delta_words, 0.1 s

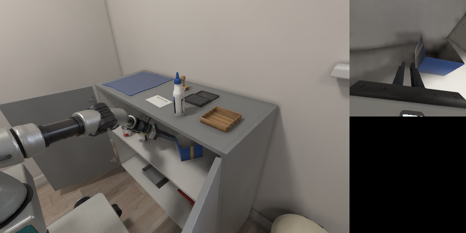R -62 684 881, 81 57 13, 21 -8 -97, 18. Camera 730, -4 51 86, 100 7 0

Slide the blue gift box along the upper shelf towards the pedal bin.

R right 34 down 16 near 9 tipnear 2 cw 3 close 18
